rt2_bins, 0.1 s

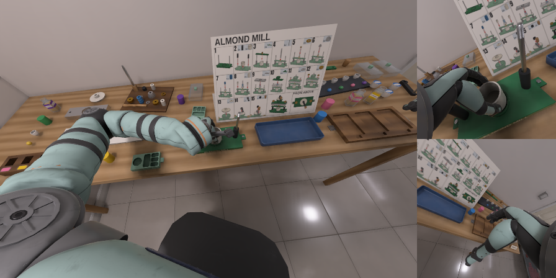R 442 -303 240, 0 0 -100, 100 0 0, 81, tips 13 -10 103, 18 89 104, 3 90 105. L 453 113 48, 19 -28 -94, -87 -49 -3, 47, tips 13 -10 105, 20 -69 106, 5 -69 106. Base. Head 17 46. Camera 172 23 467, 51 21 -84, 29 -96 -6

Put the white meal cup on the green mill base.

0 128 128 128 128 128 128 0 128 128 128 128 128 128 128 128 128 128 128 128 128 128 128 155 129 130 128 128 128 128 127 127 128 128 128 128 128 128
